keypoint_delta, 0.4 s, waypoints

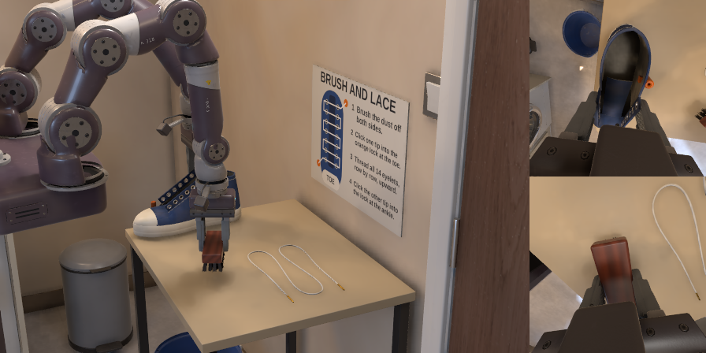R -118 709 1495, -1 100 0, 100 1 -1, 41. L -172 643 1766, 1 100 0, 41 0 -91, 57. Base. Camera 782, 0 35 94, 100 1 0

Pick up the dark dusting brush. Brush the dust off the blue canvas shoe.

R523474522498498514465502466 L520495495499500511501500489 B500500500
